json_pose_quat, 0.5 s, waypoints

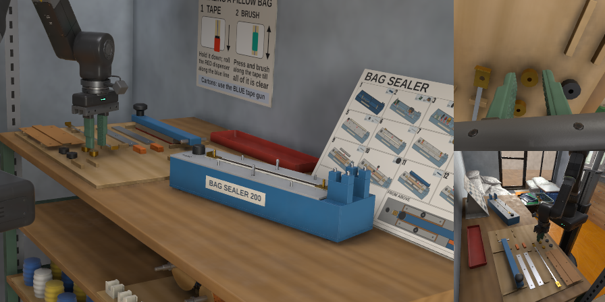R 495 108 46, 0 0 -100, -99 -12 0, 28. Base. Camera -607 -1275 461, 73 64 -24, 67 -75 4
{"arm": {"position": [0.495, 0.108, 0.046], "rotation": [0.002, -0.749, 0.663, -0.001], "gripper": 0.028}, "base": [0.000, 0.000, 0.000]}

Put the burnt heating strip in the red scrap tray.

{"arm": {"position": [0.503, -0.066, 0.097], "rotation": [0.001, -0.730, 0.683, -0.001], "gripper": 0.015}}
